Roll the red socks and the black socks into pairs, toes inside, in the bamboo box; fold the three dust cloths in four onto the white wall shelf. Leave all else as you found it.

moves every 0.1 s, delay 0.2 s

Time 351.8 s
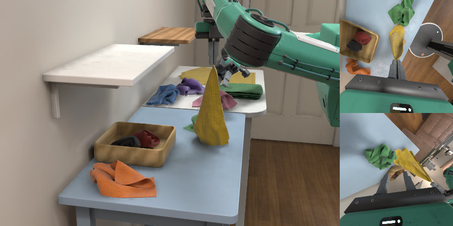C518 R552597628470551419565449444039e639566734 L537558567503600501600497500001e548526479

R501499498499490516500 L506484515500506501500e500485516
R502500498500489517500 L506485515500506501500e498491517
R501500499500489517500 L505486515500505501500e498492517
R501501499499490517500 L505487515500505501500e498492517
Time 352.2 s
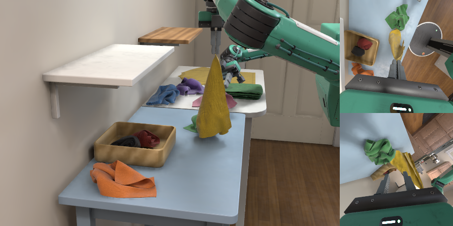C518 R552597627472542414583466456039e640571734 L540552575502600500600499492001e548519486

R502501498499490516500 L505487515500506501500e500489516
R502502498499490516500 L505488514500506501500e504484514
R502502498499490516500 L505489513500505501500e506483513
R502502498499492513500 L504492510500504501500e503490510
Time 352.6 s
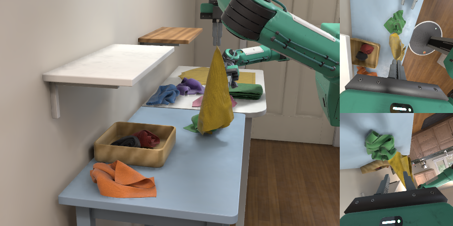C518 R553598627476535409594486470039e640577733 L541546581500600500599500484001e549514492

R501500499500496507500
hold
hold
hold
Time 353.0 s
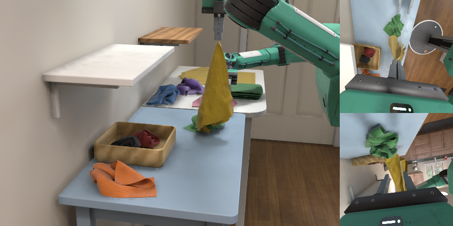C518 R553599627480530407598501479039e640580733 L542544585499600500598501479001e550511495

hold
hold
L501499498
hold
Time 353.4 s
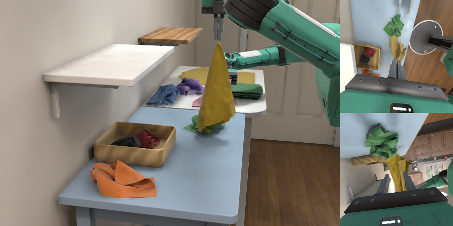C518 R553599627480530407598501479039e640580733 L542544585499600500598501479001e550511495

hold
hold
hold
hold
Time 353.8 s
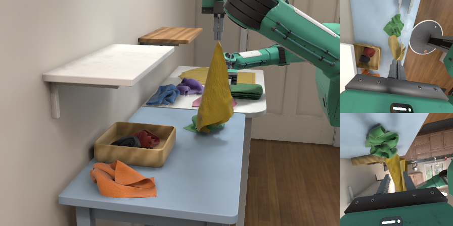C518 R553599627480530407598501479039e640580733 L542544585499600500598501479001e550511495

hold
hold
hold
hold
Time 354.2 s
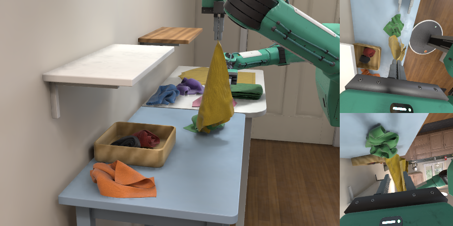C518 R553599627480530407598501479039e640580733 L542544585499600500598501479001e550511495

hold
hold
hold
hold
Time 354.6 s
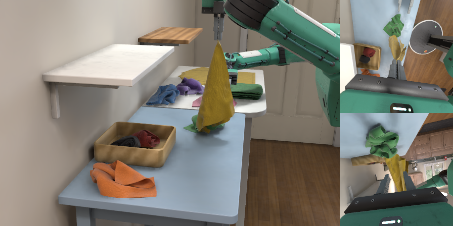C518 R553599627480530407598501479039e640580733 L542544585499600500598501479001e550511495

hold
R500500497500499500497
R496501486500495500500
R492503475499491500496
